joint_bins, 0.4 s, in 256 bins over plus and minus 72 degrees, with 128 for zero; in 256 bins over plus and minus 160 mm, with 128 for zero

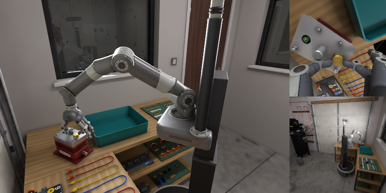R joints -39 51 -27 80 8 64 142, 664 237 164, 0 0 -100, -90 -43 0, 27, tips 0 -27 159, 30 98 175, 0 23 160, -30 98 175. Torso joints 834. Base. Camera -89 884 753, 37 -86 -35, -92 -40 0

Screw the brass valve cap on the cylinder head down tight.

136 125 140 128 117 125 85 55 128 123 129 128 129 128 128 134 129 128 129 127 128 128 128 128
